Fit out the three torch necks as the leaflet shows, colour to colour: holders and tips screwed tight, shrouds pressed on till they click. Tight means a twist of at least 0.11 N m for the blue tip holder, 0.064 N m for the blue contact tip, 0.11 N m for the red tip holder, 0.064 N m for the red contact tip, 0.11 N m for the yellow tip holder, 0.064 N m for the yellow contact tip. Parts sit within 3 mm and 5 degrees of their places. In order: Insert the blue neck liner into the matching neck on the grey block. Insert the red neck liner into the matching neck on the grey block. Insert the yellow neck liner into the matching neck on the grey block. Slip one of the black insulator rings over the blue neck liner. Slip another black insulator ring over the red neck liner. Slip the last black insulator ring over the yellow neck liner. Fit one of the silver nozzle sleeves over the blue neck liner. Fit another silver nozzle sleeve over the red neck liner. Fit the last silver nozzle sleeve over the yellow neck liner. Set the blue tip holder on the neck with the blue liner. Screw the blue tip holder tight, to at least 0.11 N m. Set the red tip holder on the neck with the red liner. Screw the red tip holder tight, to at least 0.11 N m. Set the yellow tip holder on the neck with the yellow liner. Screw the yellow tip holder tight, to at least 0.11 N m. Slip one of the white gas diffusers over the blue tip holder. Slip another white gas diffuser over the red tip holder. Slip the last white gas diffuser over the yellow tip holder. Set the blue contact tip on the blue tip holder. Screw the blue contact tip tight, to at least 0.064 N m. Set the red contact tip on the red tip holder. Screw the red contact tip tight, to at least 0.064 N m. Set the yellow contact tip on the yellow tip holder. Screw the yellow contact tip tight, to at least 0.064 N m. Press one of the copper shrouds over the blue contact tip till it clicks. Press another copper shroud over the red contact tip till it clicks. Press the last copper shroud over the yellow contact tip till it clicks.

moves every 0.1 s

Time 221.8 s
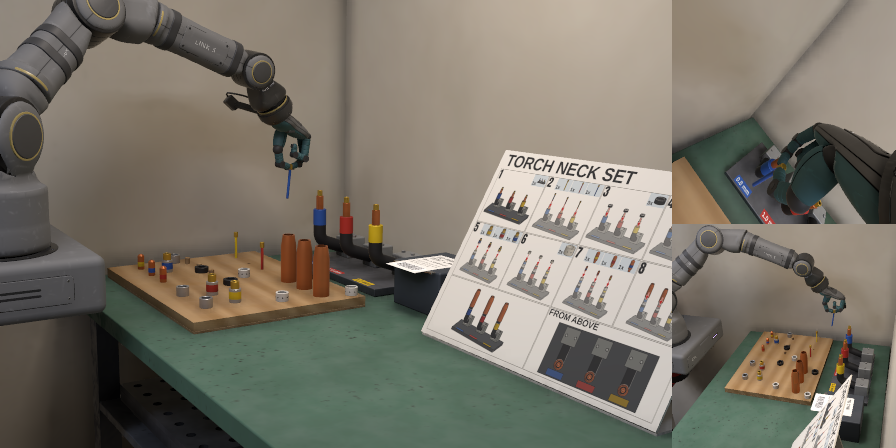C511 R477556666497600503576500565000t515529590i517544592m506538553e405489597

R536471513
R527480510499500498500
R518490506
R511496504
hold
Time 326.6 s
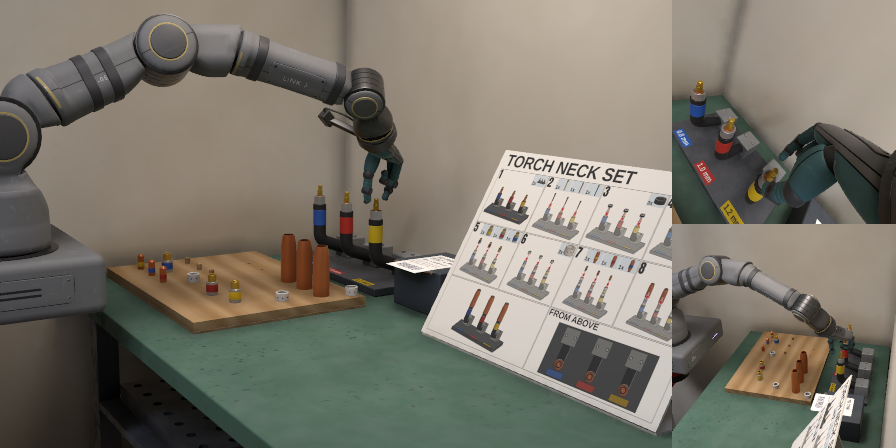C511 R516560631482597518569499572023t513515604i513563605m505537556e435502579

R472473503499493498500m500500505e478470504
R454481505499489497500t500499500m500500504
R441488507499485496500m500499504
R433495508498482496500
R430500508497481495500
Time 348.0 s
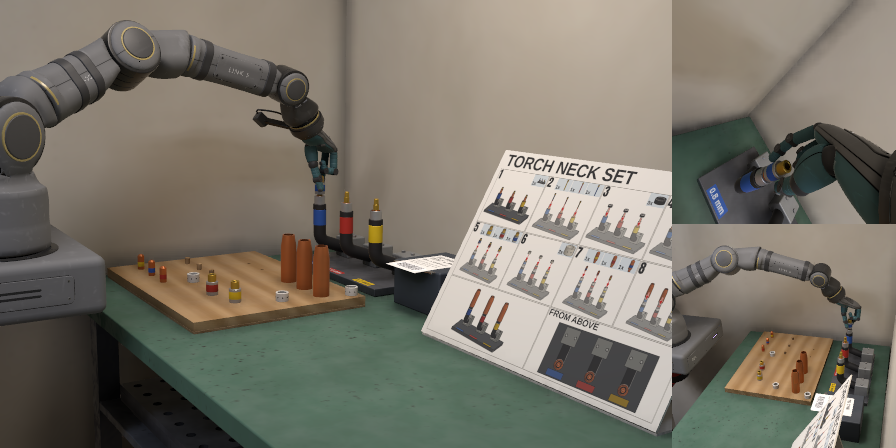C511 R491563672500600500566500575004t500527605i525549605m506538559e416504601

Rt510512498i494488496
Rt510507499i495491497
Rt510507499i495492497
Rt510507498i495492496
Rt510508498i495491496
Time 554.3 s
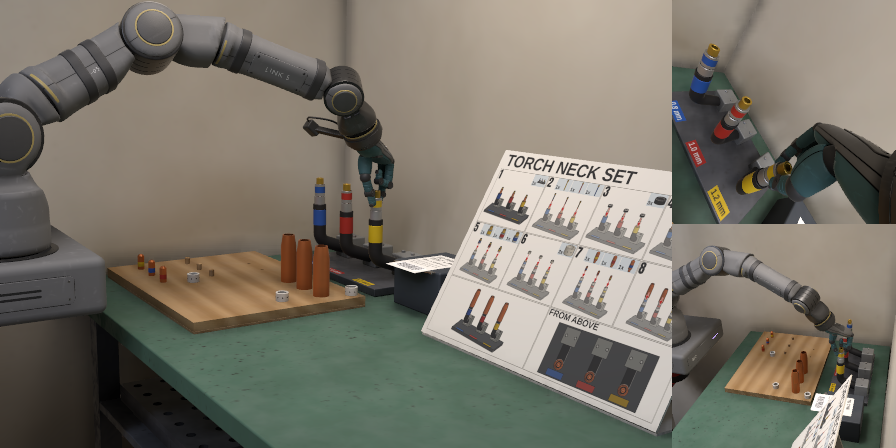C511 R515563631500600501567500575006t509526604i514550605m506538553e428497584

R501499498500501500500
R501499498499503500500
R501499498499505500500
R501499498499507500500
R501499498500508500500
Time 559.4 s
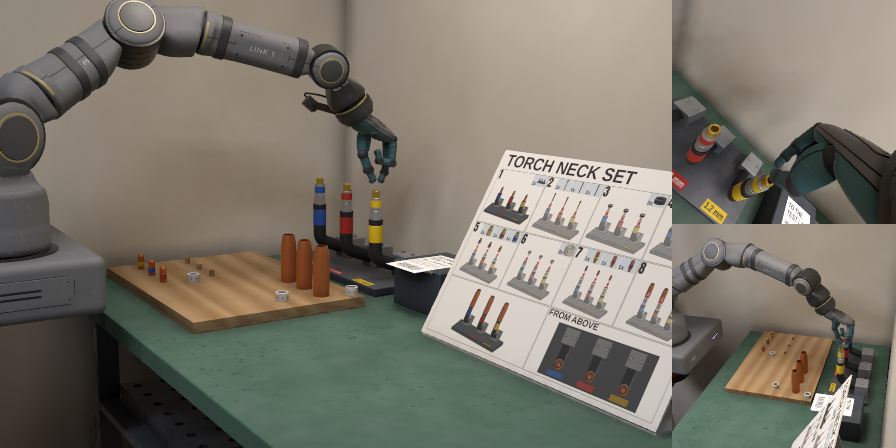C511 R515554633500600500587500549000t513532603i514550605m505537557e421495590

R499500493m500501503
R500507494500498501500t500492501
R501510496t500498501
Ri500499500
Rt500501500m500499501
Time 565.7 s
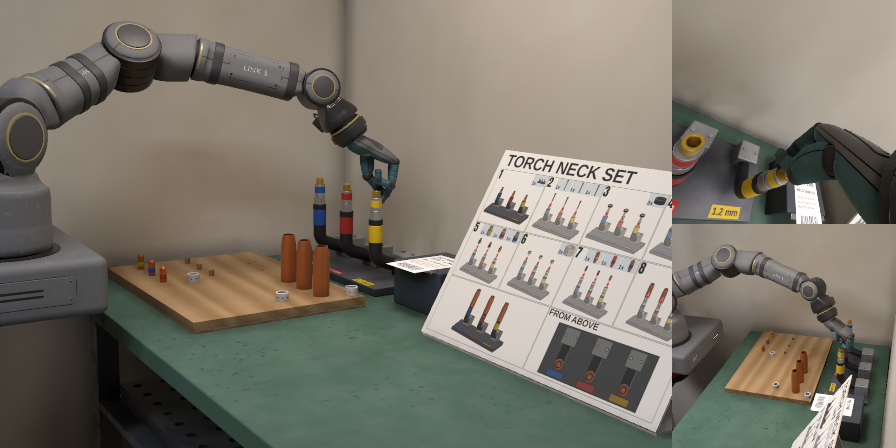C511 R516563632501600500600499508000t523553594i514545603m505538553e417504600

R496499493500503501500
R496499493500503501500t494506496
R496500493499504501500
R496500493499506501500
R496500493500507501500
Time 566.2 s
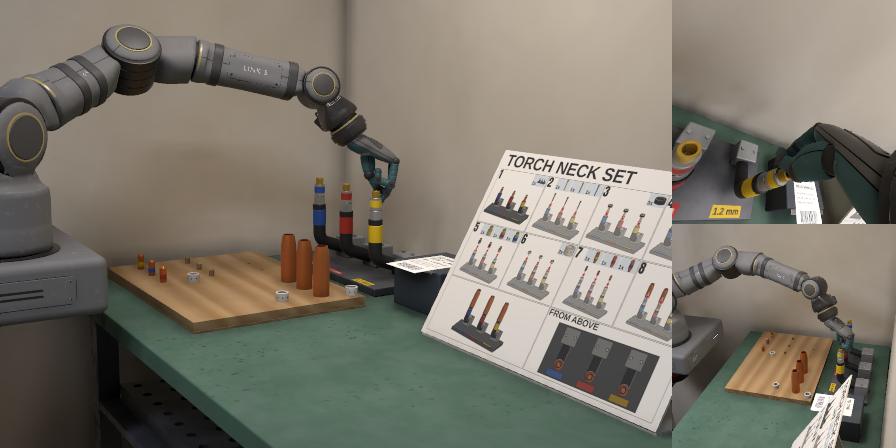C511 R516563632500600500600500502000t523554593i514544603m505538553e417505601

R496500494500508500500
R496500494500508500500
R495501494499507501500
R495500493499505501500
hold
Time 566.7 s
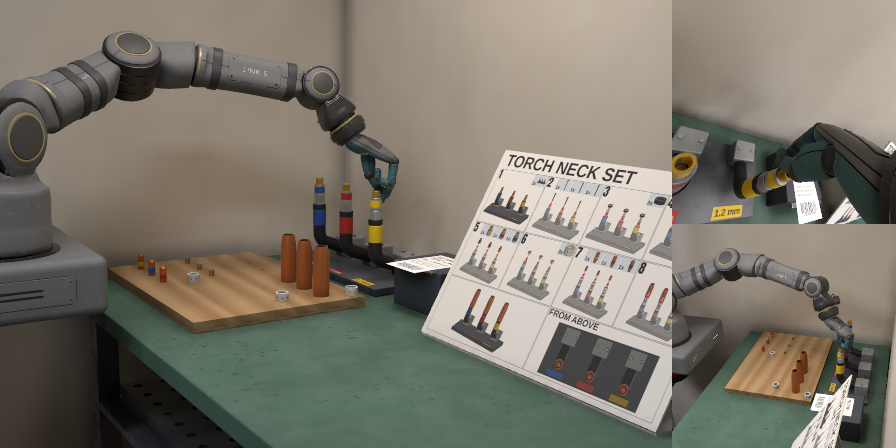C511 R516563632501600500600499494000t523554593i514544603m505538553e416507602

hold
R496501494500501501500
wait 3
R495496493
R495492493
R496487493
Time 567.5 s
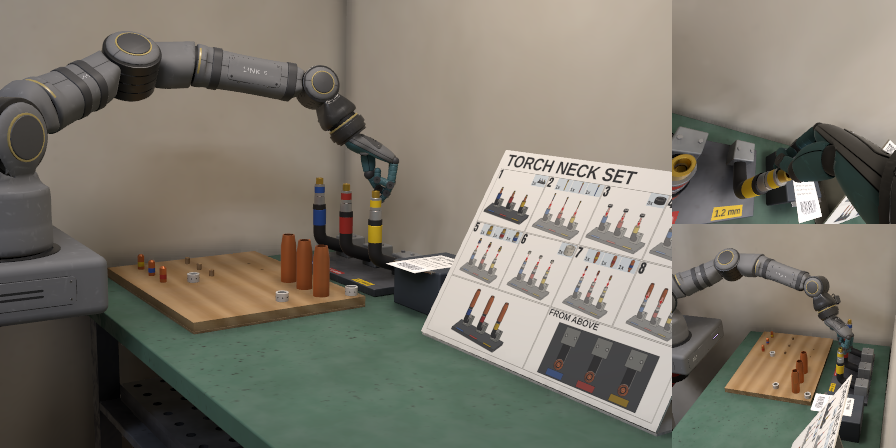C511 R516563632501600500600499493000t523554593i514544603m505538553e416507602

R496483494
R496481495
R496481498e498496499
R496487497i506475483
R497492499i505480486
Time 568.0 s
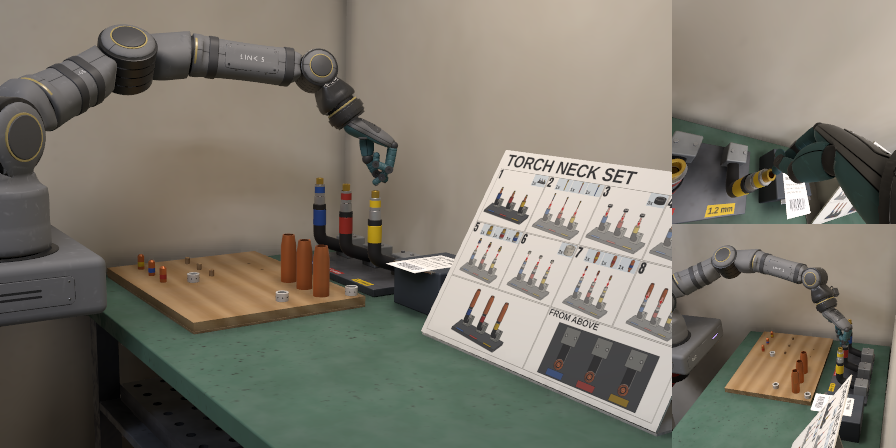C511 R515555631500600500600500492000t523552594i516536599m505538553e416505601

Ri504482488
Rt489478510i498511506m500499510
Rt490479511i498510505
Rt490480510i498508503
Rt491485507i499503501
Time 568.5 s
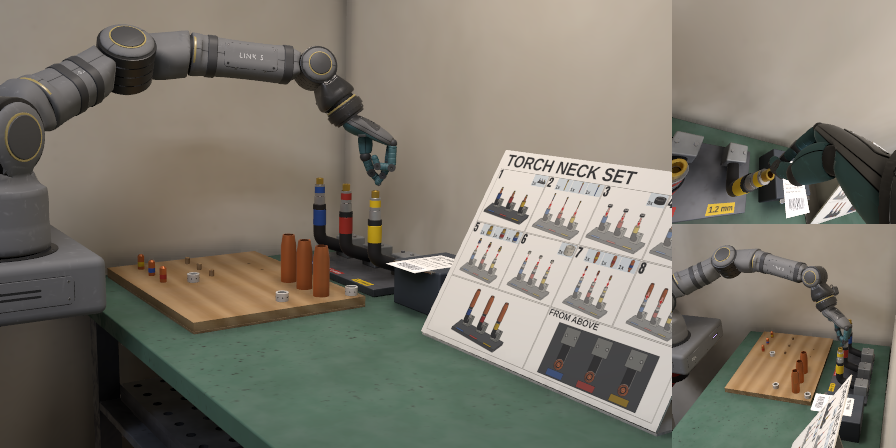C511 R515555631500600500600500492000t521540602i514544604m505536562e416505601

Rt493493504i499502501
R499497498t497491500i498508500
R496491496500499500500t499488499i498514500
R490484490501497500500t499483499i498518500
R479479479501494500500i499514500
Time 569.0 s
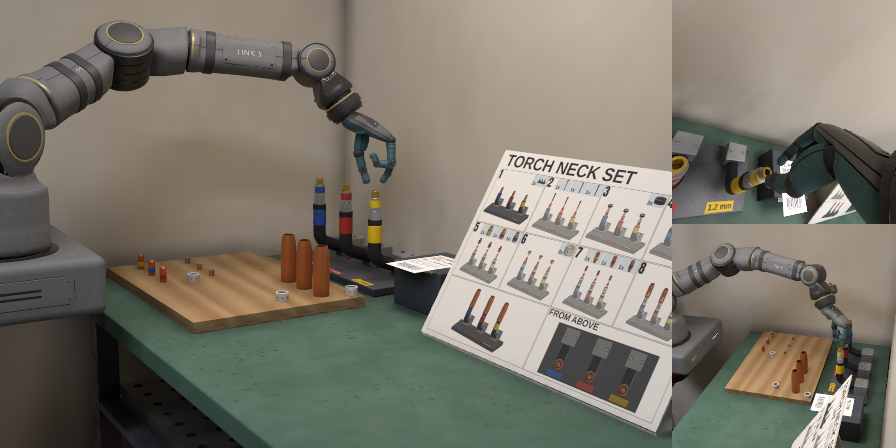C511 R514553630500600500600500493012t514522605i512557605m505537563e414503601

R468480468502491500500
R459486460502488500500
R454495456502487501500
R453506454502486501500
R454516455502485502500i501499501
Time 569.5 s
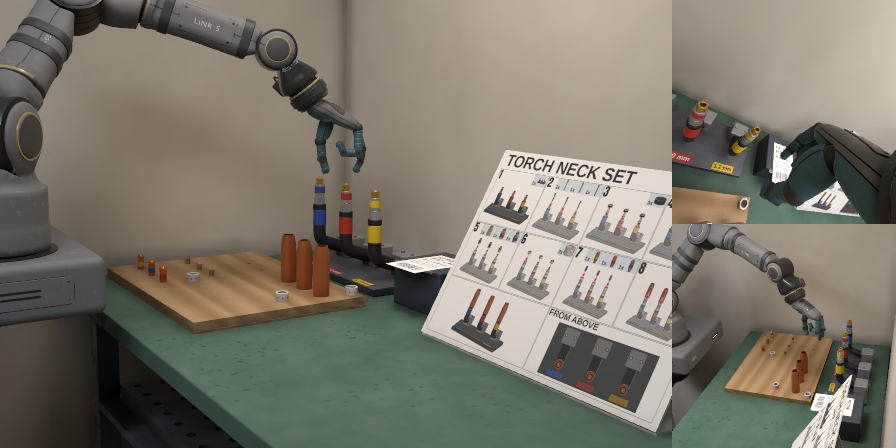C511 R500548616501600503600499508024t513514605i512565605m505537563e398481590

R457527458502485502500
R461535462502485502500
R468541469502486501500
R474544475502487501500e517491464
R482543482501489501500e522499476
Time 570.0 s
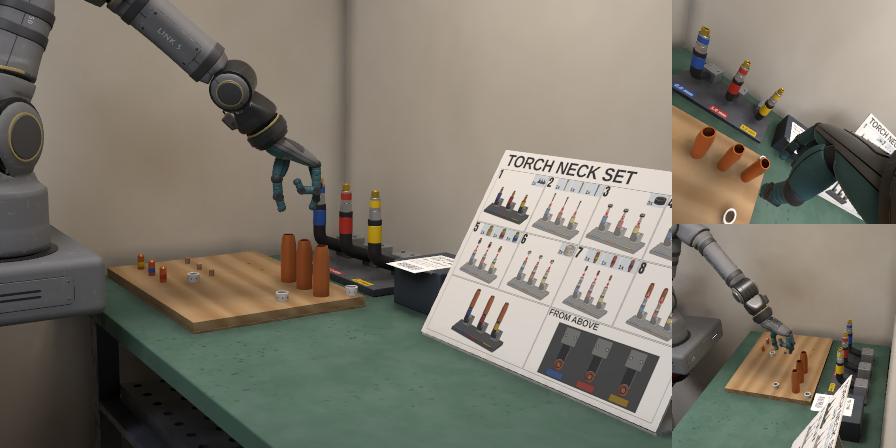C511 R482563599498600507595500531024t513514605i513564606m505537563e398469569

R487541486501491501500e524503487
R490539490501492501500
R492543492501493501500
R495549494501495500500e524521532
R498547496e522525538
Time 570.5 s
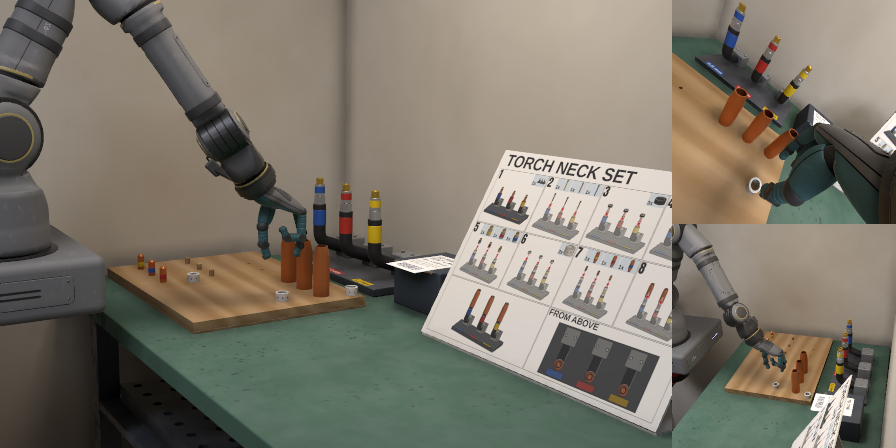C511 R476581595495600508591501541024t513514605i513564606m505537563e409473569

R501538497500499498500e517524534
R502524498
hold
hold
hold
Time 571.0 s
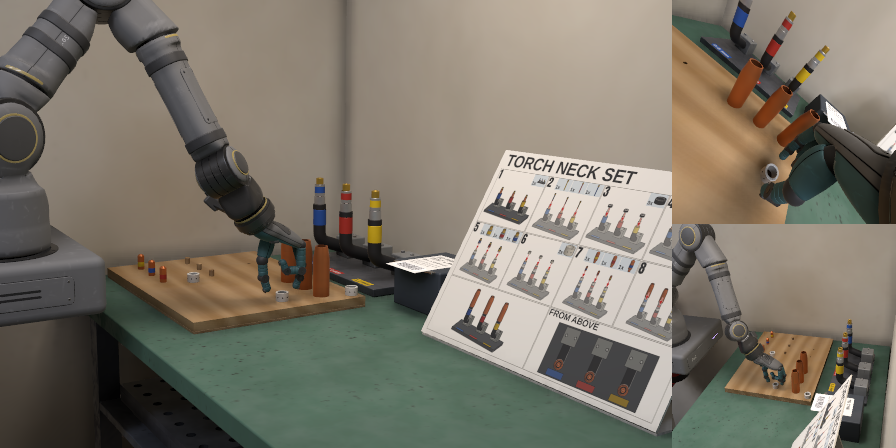C511 R477592594497600508591500542024t513514605i513564606m505537563e413480579

R500501500t500501500i500499500
R498505500t500506500i500495500
R497510499
R497511499t500506500i500495500
R499509499t500505500i500495500
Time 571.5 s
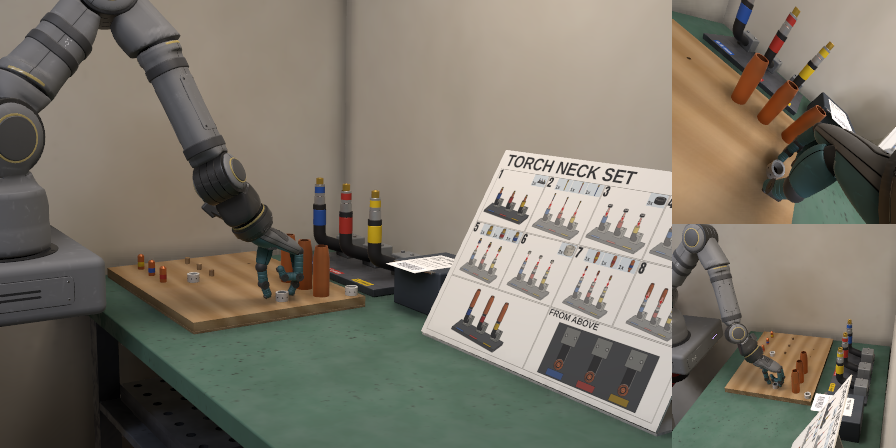C511 R476595594497600508591500542015t513520605i513559606m505537563e414481581

R500505499t500505500i500495500
Rt500505500i500494500
Rt500505500i500494500
Rt499506500i500494500
Rt500505499i500496499m500500499
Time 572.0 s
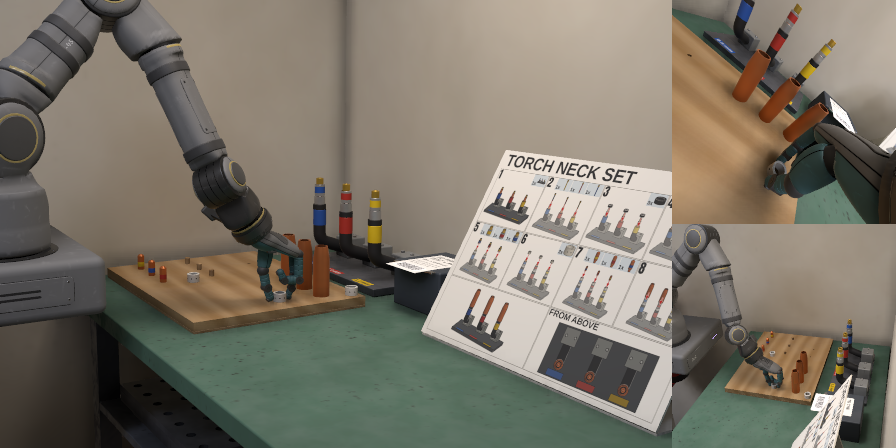C511 R476596594497600508591500542009t513524606i513554606m505537563e415482582

Rt500509497i501492497m500500498
Rt501512496i502489496m500500497
hold
Rt501513496i502488496m500500497
R501499500t500507498i500493498m500500497
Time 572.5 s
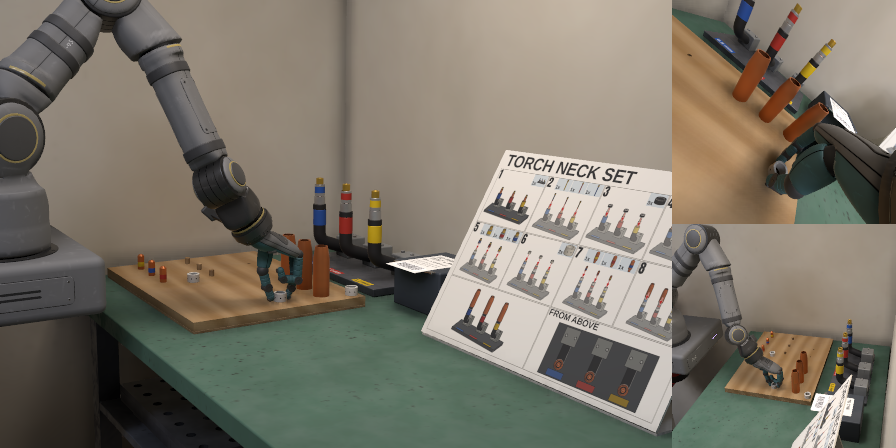C511 R476596594497600508591500542007t513525605i514553606m505537560e415482582

R501492500t500506499
R501483501m500500497
R501469505i501494499
R502459510500500501500t501507498
R504455517
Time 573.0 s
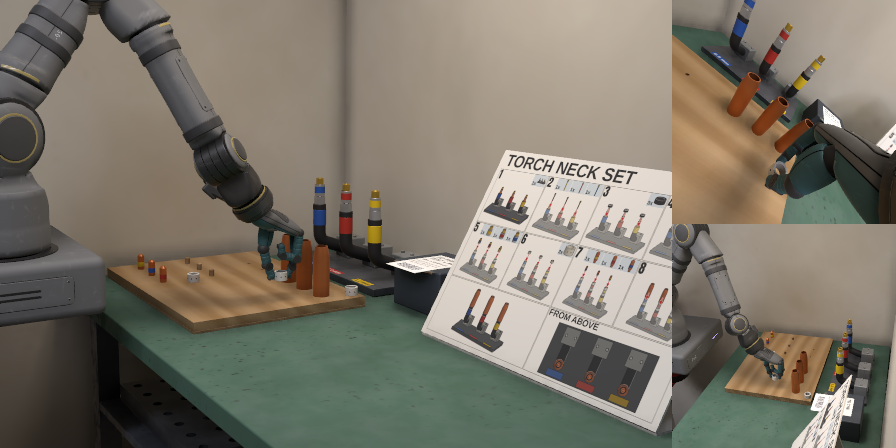C511 R476585596496600508591500542007t513525605i513553606m505537556e411477576

R505458522
R506462526
R507465531500499499500i501493498
R508466534
R508467539
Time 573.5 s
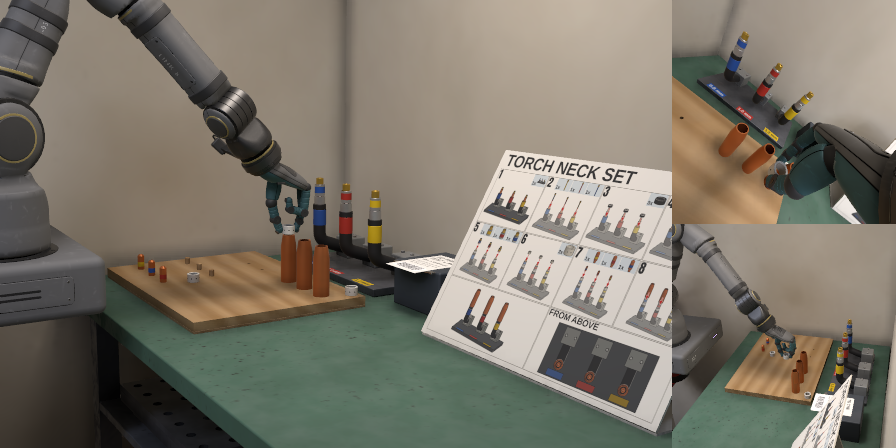C511 R479570609497600508590499543007t513525605i513553606m505537556e404471569

R509466545
R509466550
R510466554
R511468556
R512471558
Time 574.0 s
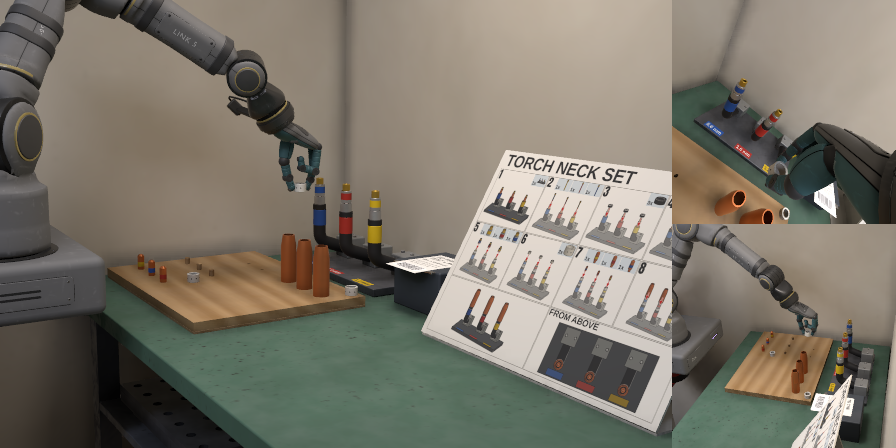C511 R483555631496600508590500543007t513525605i513553606m505537556e397475583

R512475560
R511478561
R512481561t501508499i501492498
R512485562t501509498i501491497
R512493560t501510498i501490497m500501499
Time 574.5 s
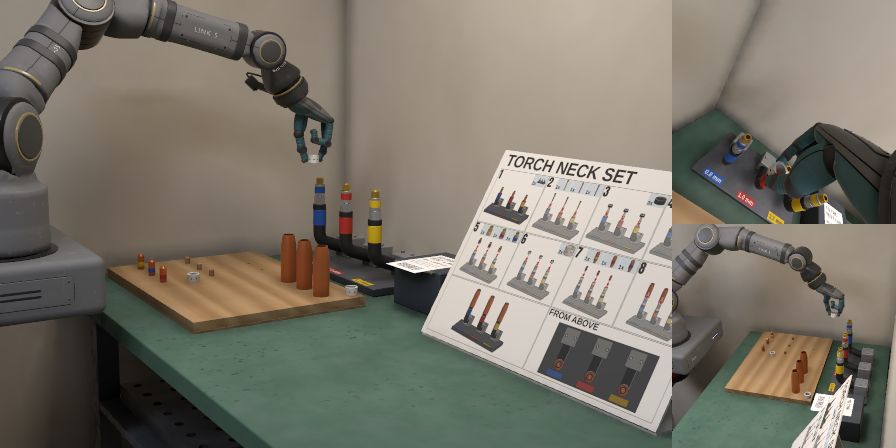C511 R488547657496600507590500543007t513525605i513553606m505537556e400488597

R511504555t501511497i501489497m500501498
R509514544501499500500t502512496i502489496
R506521527t502513496i502488496m500500498
R503521513
R502516503
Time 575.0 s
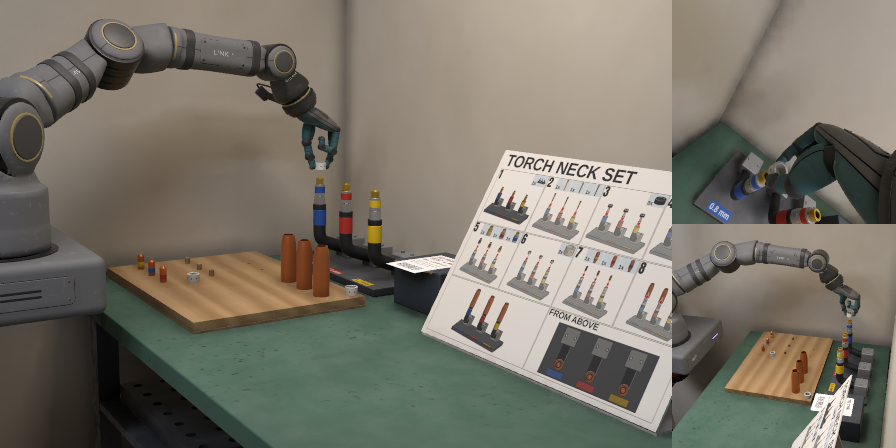C511 R491553671496600507590500543007t513525605i513552605m505538553e409503604

R501509500t500509498i501491498
Rt500506499i501494499
Rm500500502
hold
Ri501493498
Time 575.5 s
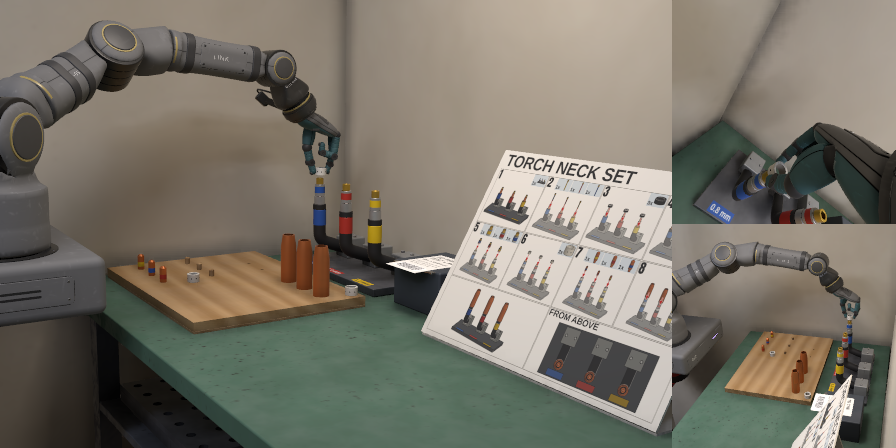C511 R491555671496600508590500544008t513525605i513553606m505538555e409504604

hold
R500500500500500499500
R499500500501500497500
R498501500501500496500
R499501500
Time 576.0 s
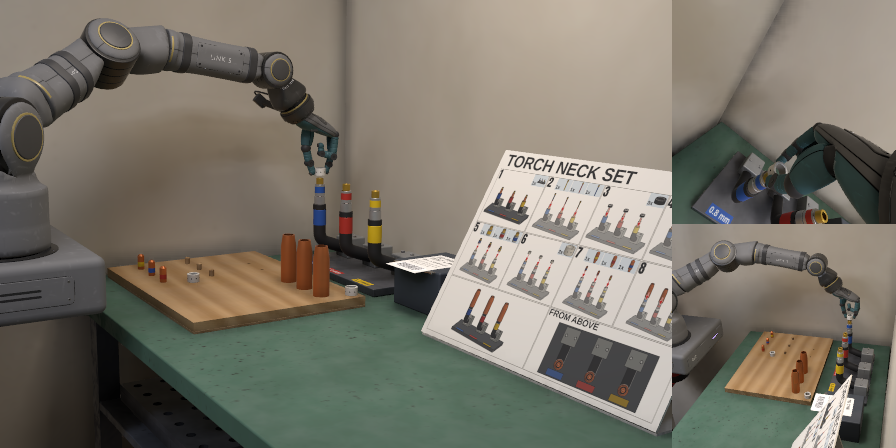C511 R490555672499600509590497543008t513525605i513553606m505538555e408503605

R500502499m500499501
R501502499
R501503499
R500503499
R500503499
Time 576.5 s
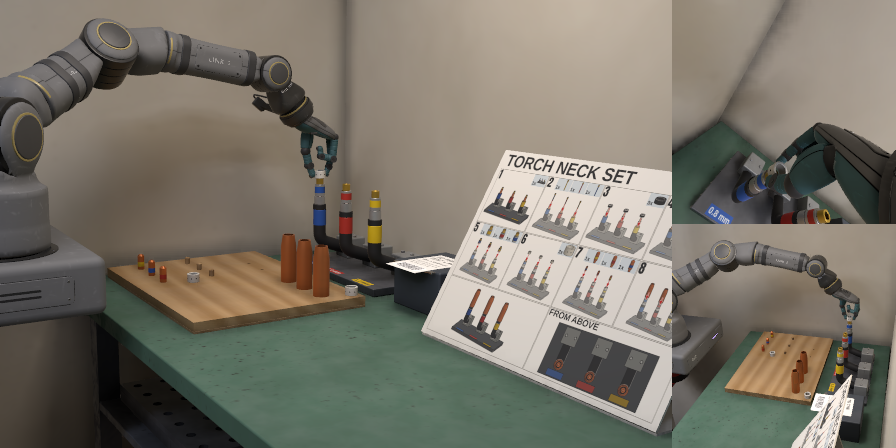C511 R490556672500600509590496543007t513525605i513553606m506537556e407503605

R500503499
R501503500
R501503499
R501503499
R500504499
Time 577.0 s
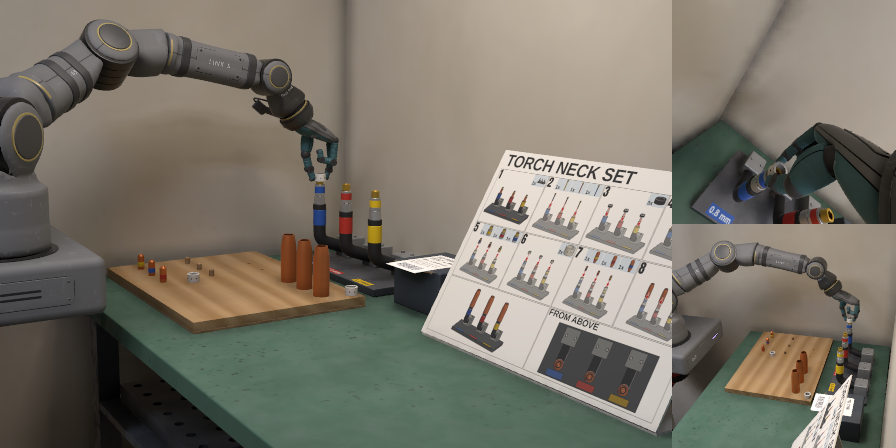C511 R490558672500600509590496543007t513525605i513553606m506537556e407504605

R500505500
R500504500
R501503499
hold
hold
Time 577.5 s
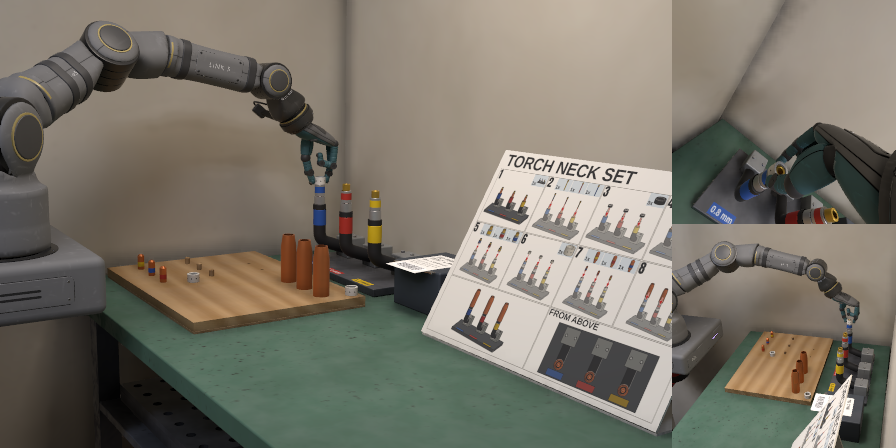C511 R490560672500600509590496544008t513525605i513553606m506537556e407504605

hold
R500499499t500504499i500497499
Rt500501500i500499500
R500498499t500499500i500501500
R501496499t500498500i500501500
R501490499t500497500i500502500
R500482498t500497500i500503500e497497500
R494474494499500500500t500493500i500507500m500500502
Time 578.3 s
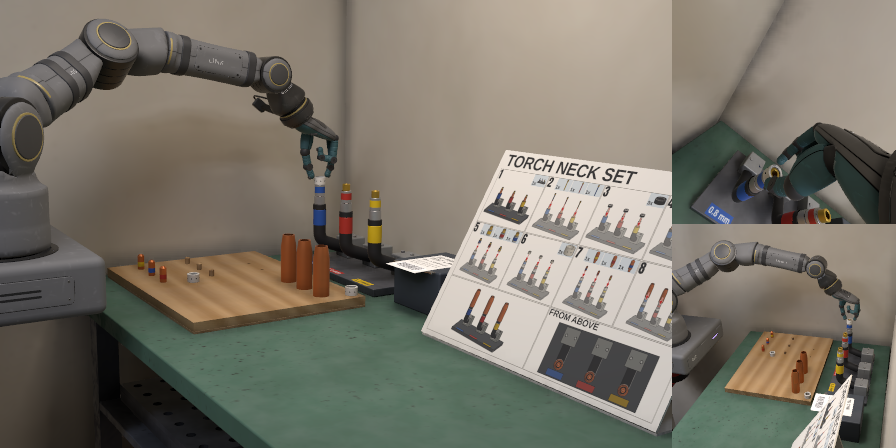C511 R490556672500600509590496544013t512521605i513556606m506537556e407503605

R485471487t500492499i500509499m500499503
R472478475498499499500m500499503
R461489464497498499500t500497499m500500504
R453503457496498499500i500501500m500501504
R450513455495498499500
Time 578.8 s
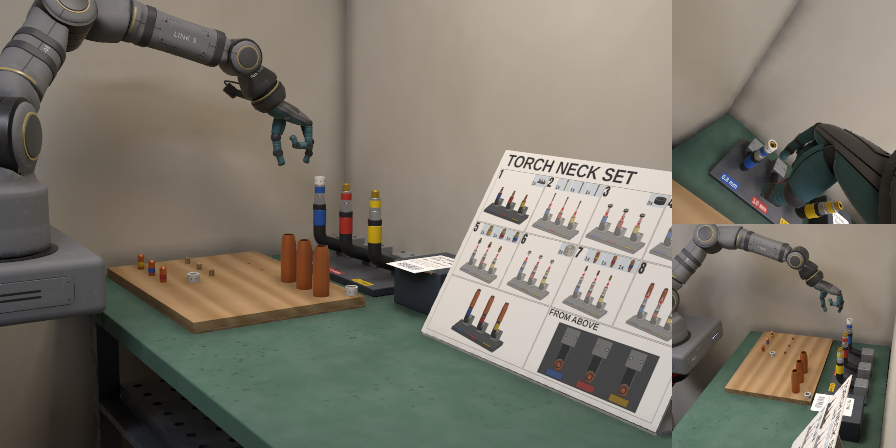C511 R479550662501600506589496545023t512515604i513564605m506536561e393489600

R450520455494498499500
R451525456494497500500
R453528457494497500500
R454532458495497500500
R456535460495497499500
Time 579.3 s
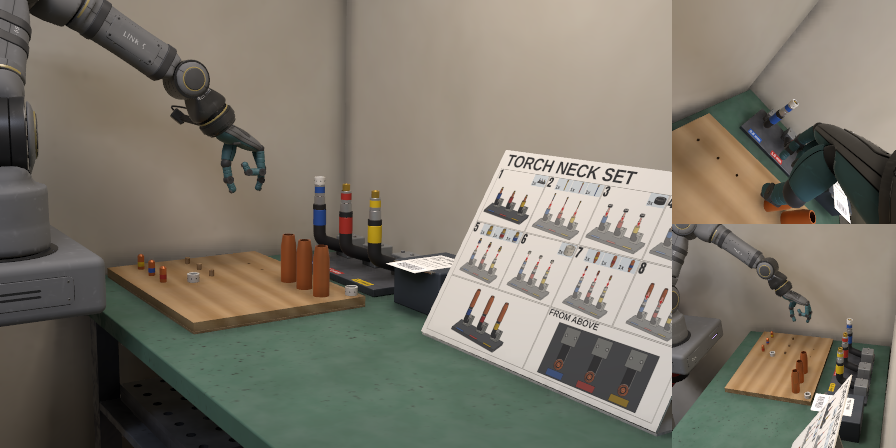C511 R456561642503600499587498549023t512515604i513564605m506537562e378477589

R457538461495498499500
R460542463495498499500
R463546466495498499500
R469551471
R476552477
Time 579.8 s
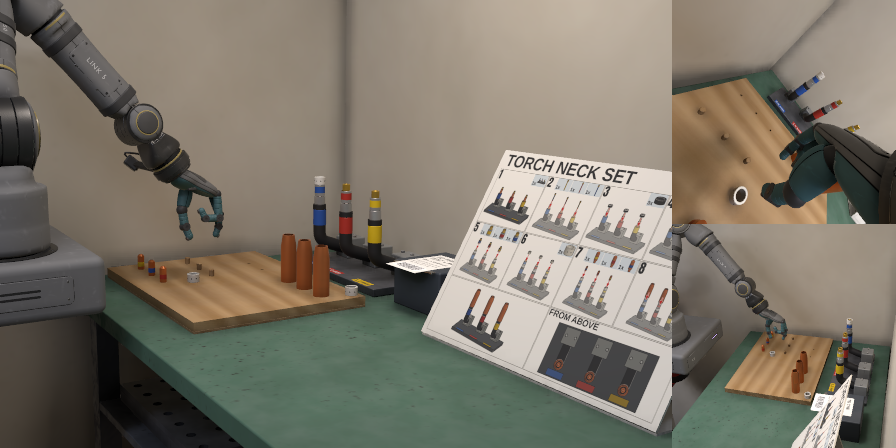C511 R441578628505600493586499552023t512515604i513564605m506537562e371476585

R485545485
R493535492
R498520497
R500509499
R500502500
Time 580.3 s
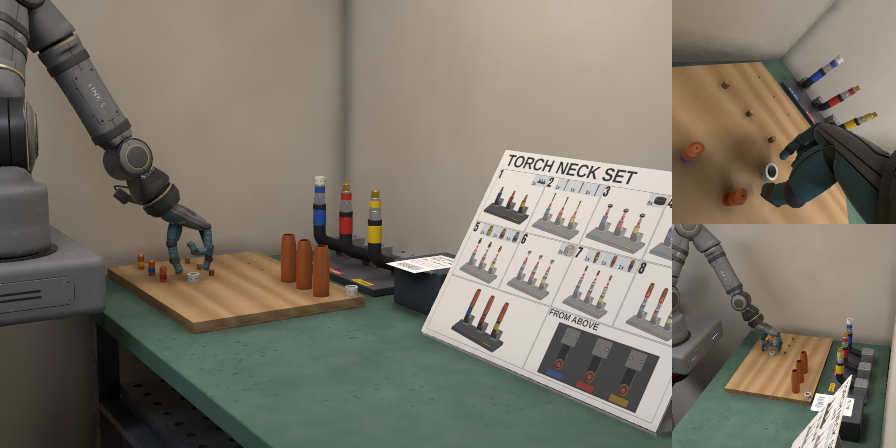C511 R437592624505600493586500552023t512515604i513564605m506537562e376480591

hold
hold
R501505500t500505500i500495500
R501510500
R501513500i500495500
R501510500t500504500i500495500
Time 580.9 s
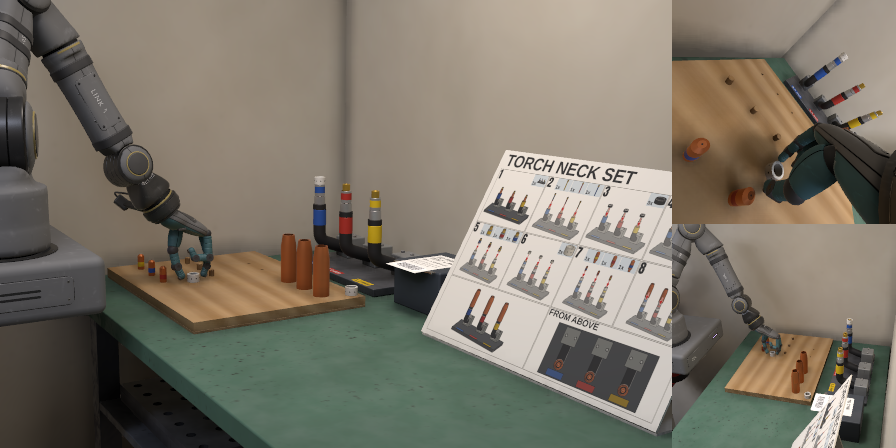C511 R437595625505600493586500552017t513519604i513560605m506537562e377481593

Ri500495500
R500502499t500503500i500495500
Rt500503500i500495500
Rt500504500i500494500
Ri501493499
Rt500504500i501492499
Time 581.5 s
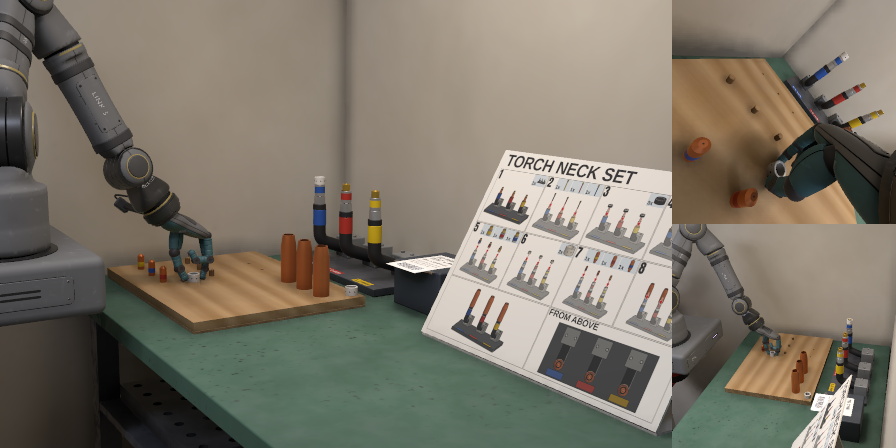C511 R437596625505600493586499552010t513524604i512556606m506537562e378482594

R500502499t500499500i501494499
Rt500503499i501493498
Rt501508498i502489497m500500497
R500500499t501511497i502487496
R500493499t501511497i502489497
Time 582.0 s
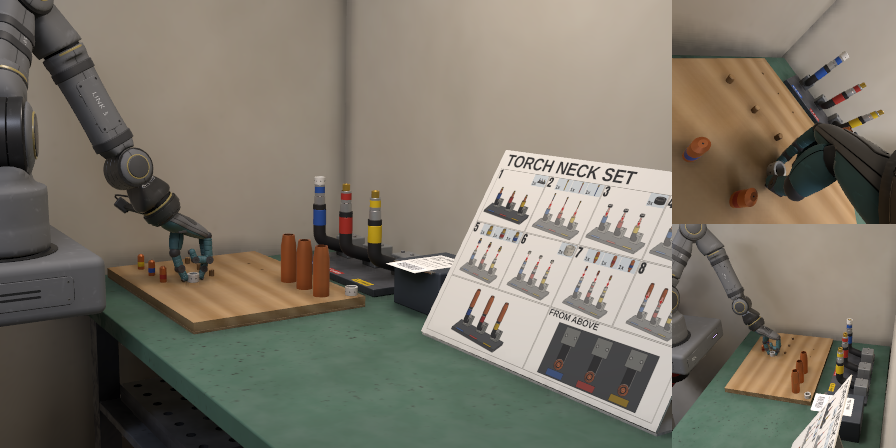C511 R437596625505600493586499552008t513524604i513553606m506537560e378482594

R501483499t501511497i502489497m500500497
R506467501
R513455504m500500497
R523449509
R532448513m500500497
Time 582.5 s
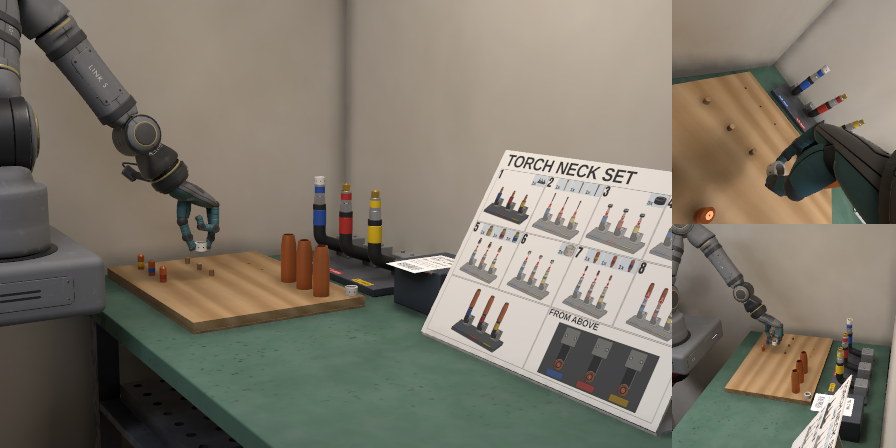C511 R441580626505600493586500552008t513525604i513552606m506537556e373476586

R541451516500499500500
R546453517
R551457519m500500498e520501506
R553460520
R554464521
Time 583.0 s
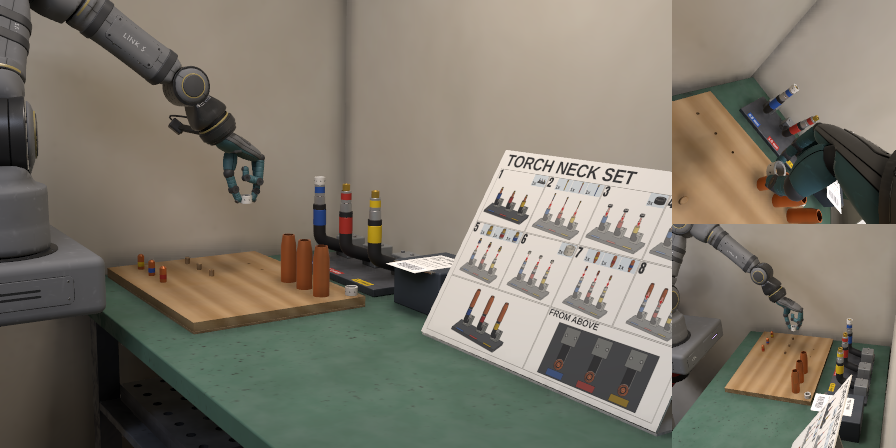C511 R461561635504600493585500552008t513525604i513553606m506537553e379475586

R555467521500499500500
R557470522
R559473523
R560477523
R560482523
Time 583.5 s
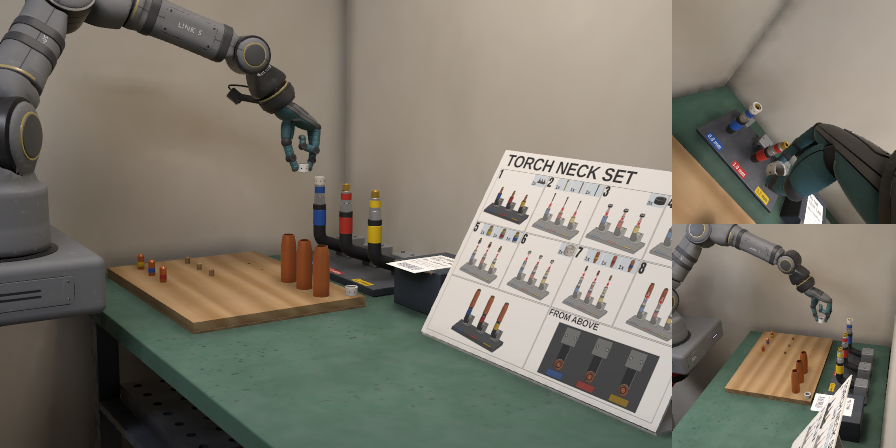C511 R486549644504600492585501553008t513525604i513553606m506537553e395482594

R557493522
R551504520
R535515514
R520521508
R508519503
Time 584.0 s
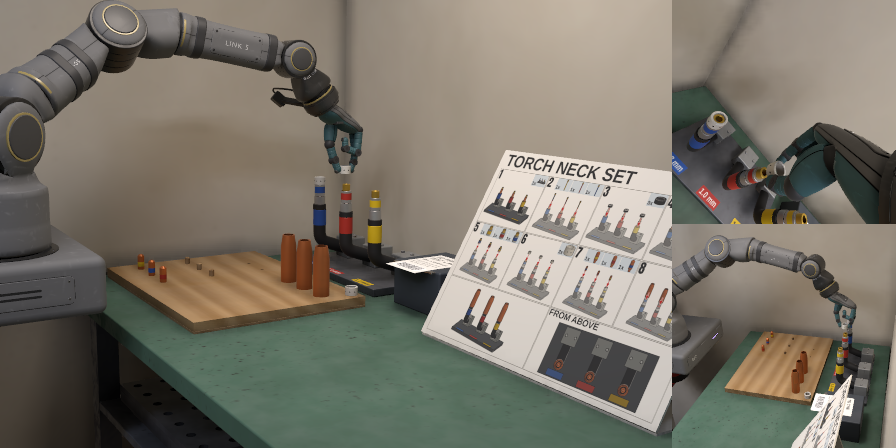C511 R502553651504600492585501553008t513525604i513553606m506537553e412497599

R503514500t502511497m500501499
hold
hold
hold
hold
R500500500500499499500
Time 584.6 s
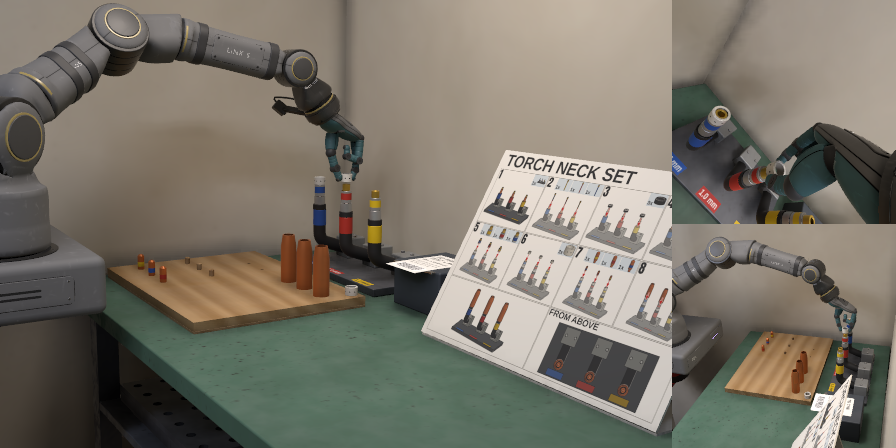C511 R503555651504600493585500553008t514525604i513553606m506538552e413498599

R500500500500499497500
R500501500500500497500
R500502500
R501502499
R500503499500500499500
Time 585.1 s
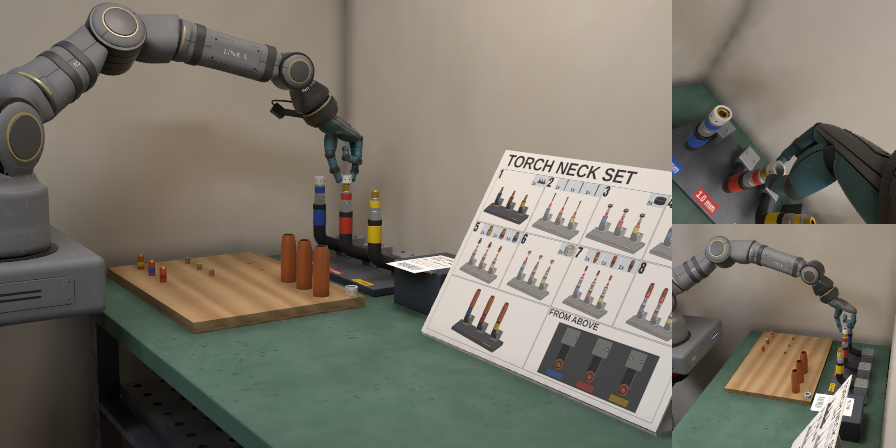C511 R503556651507599493585498553008t514525604i513553606m506538552e411498600

R500503499
R500503499
R501503499
R501503499
R500503499
